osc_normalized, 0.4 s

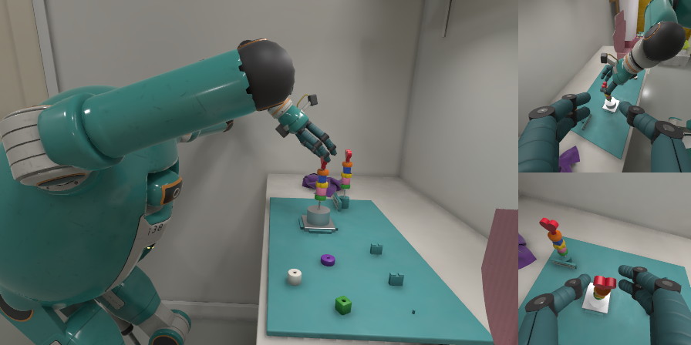R 521 125 209, 71 8 -70, 29 -94 18, 39, tips 0 -28 145, 12 27 146, -12 27 146. L 396 279 364, 51 -68 -52, -86 -46 -23, 40, tips 0 29 146, 12 -28 147, -12 -28 147. Base. Camera 441 -626 362, -11 96 -27, 99 12 2

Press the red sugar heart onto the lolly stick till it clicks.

[0.004, 0.006, -0.021, 0.000, 0.000, 0.000, 0.56, 0.000, 0.029, 0.004, 0.000, -0.027, 0.004, 0.000, -0.029, 0.000, 0.000, 0.000, 0.000, 0.000, 0.000, 0.000, 0.37, 0.000, 0.000, 0.000, 0.000, 0.000, 0.000, 0.000, 0.000, 0.000, 0.000, 0.000, 0.000]
